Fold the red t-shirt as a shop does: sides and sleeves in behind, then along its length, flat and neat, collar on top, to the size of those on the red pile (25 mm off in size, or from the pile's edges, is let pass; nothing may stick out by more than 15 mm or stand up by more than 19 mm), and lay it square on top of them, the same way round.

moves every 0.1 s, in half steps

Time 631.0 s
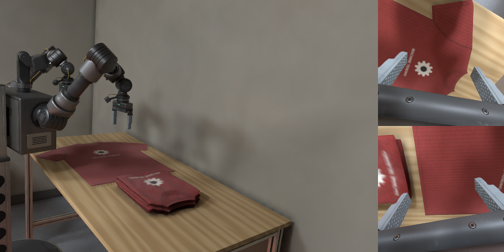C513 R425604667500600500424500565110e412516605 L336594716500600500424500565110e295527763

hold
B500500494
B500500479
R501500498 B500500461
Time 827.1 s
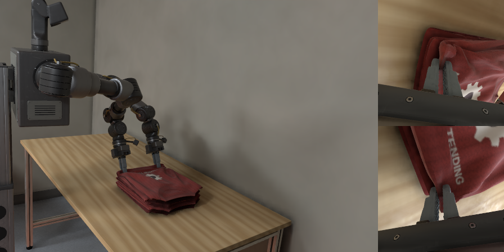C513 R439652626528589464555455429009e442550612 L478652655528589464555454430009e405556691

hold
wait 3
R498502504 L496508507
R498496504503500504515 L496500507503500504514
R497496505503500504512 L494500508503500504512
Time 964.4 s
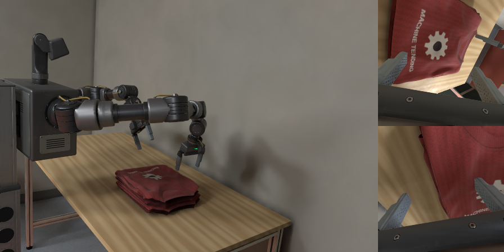C513 R516635617487598516421500439110e496554553 L460616641541579455554439442110e381571704

R541492454494500494500 L463478569515506515500e478428520
R542492455496500495500e496478491 L463480569516504513500e476416519
R536496458495500497500e497478494 L466482559514504512500e477426513
R530496466496500495500 L471486550510504510500e483448507
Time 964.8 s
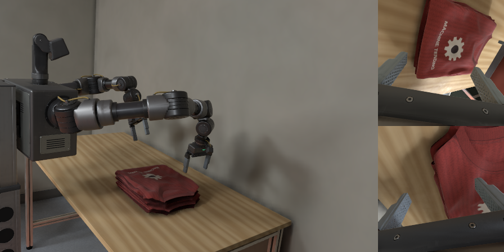C513 R524633609490599513421500439110e496550550 L454612653533586462557450435110e376556708

R519500476 L480492537507502508500
R515500485498500499500 L489496526506502506500
R508500493 L496498512
L498500504
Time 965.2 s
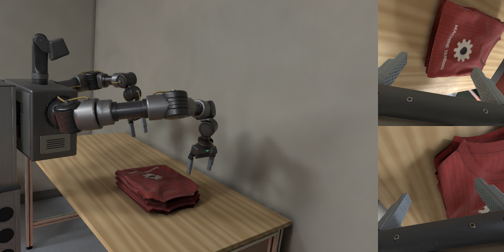C513 R528633604491599511421500439110e496550550 L450611661528590466558456431110e374552708

hold
R500498500
R499498497
R492498489502500501500
R482498479505500503500
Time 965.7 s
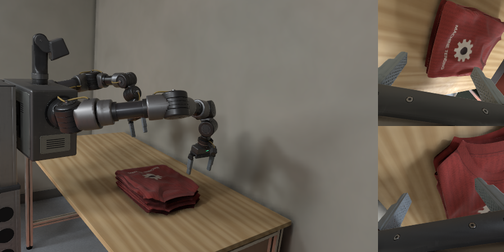C513 R527633603491599512421500439110e496550548 L450611661528590466558456431110e374552708

R468498462508500506500
R458498448511500508500
R452496440512500511500
R453496443512500511500
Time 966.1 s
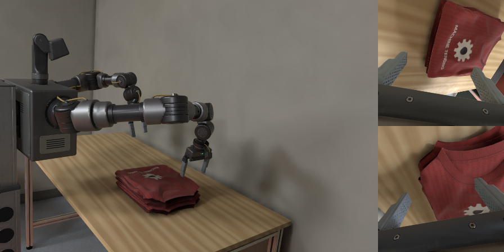C513 R519633594486597519421500439110e495552530 L450611661528590466558456431110e374552708

R463496455511500508500e487508423
R475498471508500506500
R487498486
R495500497
